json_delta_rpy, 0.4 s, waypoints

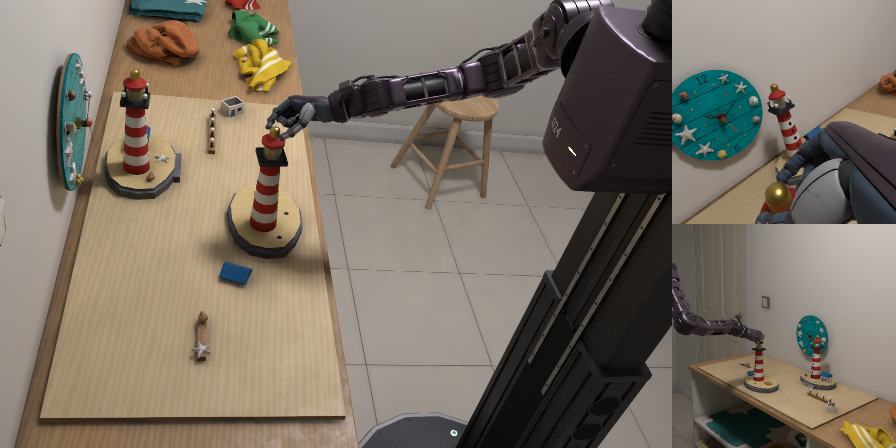R 490 -353 280, 70 47 -53, 56 -83 0, 17, tips 13 18 105, 13 58 105, 5 36 62, -8 33 56, -17 33 50. Base. Camera 669 784 1032, -22 -74 -64, -98 14 17

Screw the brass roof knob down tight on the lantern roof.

{"arm": {"position": {"x": 0.0, "y": 0.2, "z": -1.7}, "rotation": {"roll": 0.0, "pitch": -0.3, "yaw": -0.2}, "grip": 0.19, "thumb": {"thumb_x": 0.0, "thumb_y": 1.9, "thumb_z": 0.0}, "index": {"index_x": 0.1, "index_y": 0.8, "index_z": -0.6}, "middle": {"middle_x": 0.0, "middle_y": 1.0, "middle_z": 0.0}, "ring": {"ring_x": 0.0, "ring_y": 1.0, "ring_z": -0.5}, "little": {"little_x": -0.3, "little_y": 0.0, "little_z": -0.6}}, "base": {"forward": 0.0, "left": -0.1, "turn_left": 0.0}}
